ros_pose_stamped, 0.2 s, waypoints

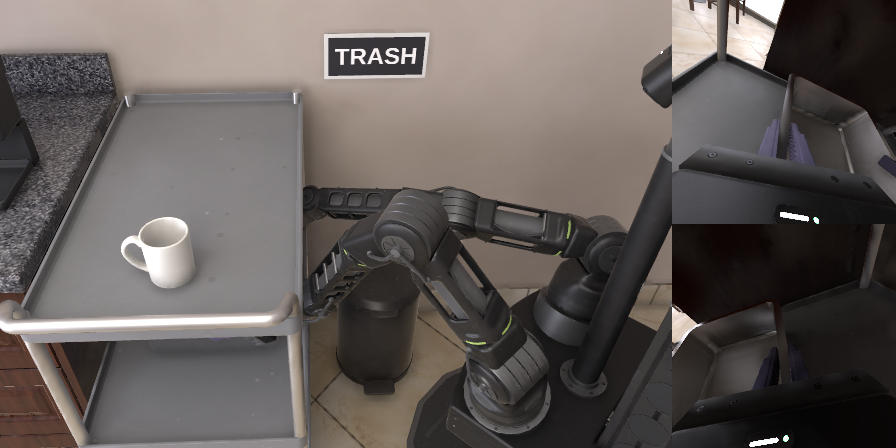R 780 246 590, 57 63 -53, 70 -71 -10, 17. L 602 414 589, 69 51 -52, 68 -69 23, 17. Camera -140 852 1573, 52 -57 -64, -74 -68 0
right_pose: {position: {x: 0.7804, y: 0.2460, z: 0.5903}, orientation: {x: -0.818, y: -0.309, z: -0.430, w: 0.224}}
right_gripper: {position: 0.0169}
left_pose: {position: {x: 0.6019, y: 0.4135, z: 0.5889}, orientation: {x: -0.784, y: -0.380, z: -0.483, w: 0.090}}
left_gripper: {position: 0.0168}

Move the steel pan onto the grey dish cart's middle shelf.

right_pose: {position: {x: 0.7805, y: 0.2464, z: 0.5893}, orientation: {x: -0.817, y: -0.312, z: -0.429, w: 0.226}}
right_gripper: {position: 0.0379}
left_pose: {position: {x: 0.6015, y: 0.4137, z: 0.5870}, orientation: {x: -0.787, y: -0.380, z: -0.478, w: 0.090}}
left_gripper: {position: 0.0378}
